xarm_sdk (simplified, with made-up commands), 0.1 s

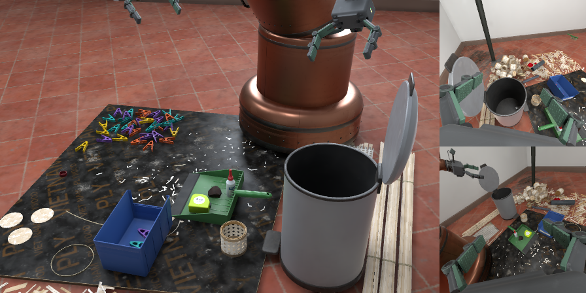R 570 -52 601, -8 84 -53, 100 9 1, 138. L 338 540 602, 73 47 -50, 40 -88 -25, 138. Camera 1107 1324 1055, -39 -73 -56, -87 50 -4
right.set_servo_cartesian([569.7, -51.5, 601.1, 179.1, -57.7, 96.2])
right.set_gripper_position(850)
left.set_servo_cartesian([337.7, 540.2, 601.7, -153.7, -55.9, 2.2])
left.set_gripper_position(850)

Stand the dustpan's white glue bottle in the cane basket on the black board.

right.set_servo_cartesian([569.4, -51.2, 600.4, 178.8, -57.6, 96.4])
left.set_servo_cartesian([340.2, 541.9, 601.9, -152.5, -55.4, 0.7])
left.set_gripper_position(764)
